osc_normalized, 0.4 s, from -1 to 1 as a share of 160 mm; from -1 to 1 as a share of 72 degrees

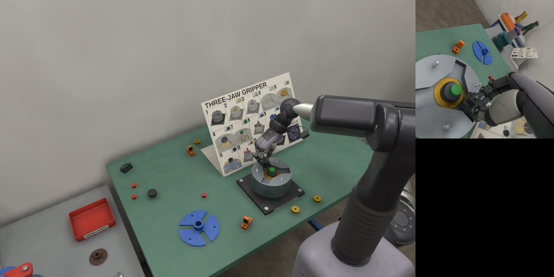R 503 -174 971, 5 0 -100, -1 100 0, 11, tips 13 27 104, 20 51 105, 4 50 105, -8 36 47. Base. Camera -87 348 1721, 68 -35 -64, -49 -87 -5

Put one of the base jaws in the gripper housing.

[-0.009, -0.011, -0.003, 0.041, -0.027, 0.014, 1.00, 0.000, 0.000, 0.000, 0.000, 0.000, 0.000, 0.000, 0.000, 0.000, 0.000, 0.000, 0.000, 0.000, 0.000, 0.000]
